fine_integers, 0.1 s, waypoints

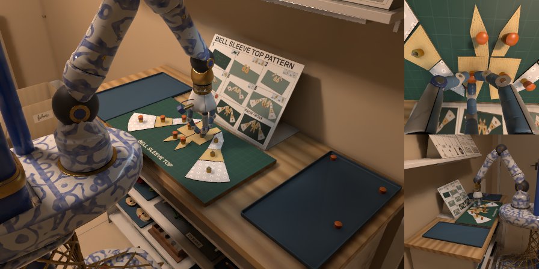R 447 -38 47, 0 -1 -100, 47 88 -1, 12, tips 0 -13 146, 12 7 146, -12 7 145. Base. Camera -207 -798 693, 54 63 -55, 76 -65 0
44728,-3751,4730,7664,30443,-119,1170,0,-1289,14559,1243,711,14565,-1227,742,14530,0,0,0

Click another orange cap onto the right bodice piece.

44720,-3792,3901,7665,30430,-123,28,0,70,13779,-663,-403,13355,638,-191,13431,2,-13,0
